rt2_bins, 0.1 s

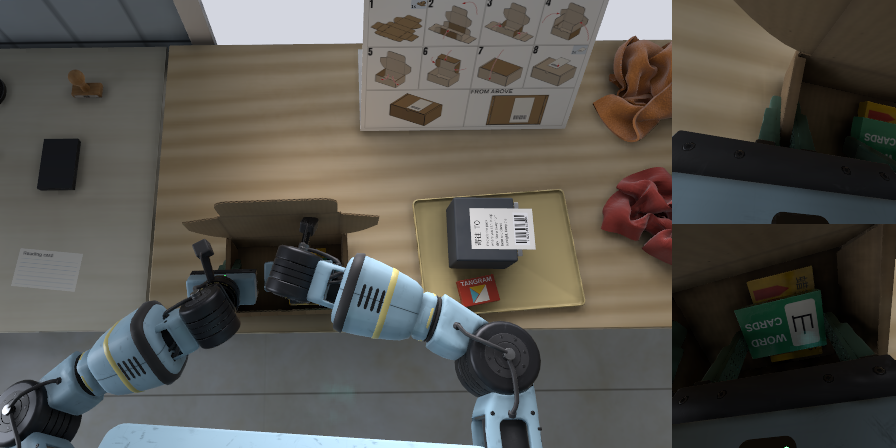R 562 16 39, 15 0 -99, 1 -100 0, 88. L 586 149 34, 54 2 -84, 2 -100 -1, 9. Base. Camera 390 -44 1023, 27 0 -96, -1 -100 0

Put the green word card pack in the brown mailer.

0 128 128 128 128 128 128 17 128 128 128 128 128 128 240 128 128 128
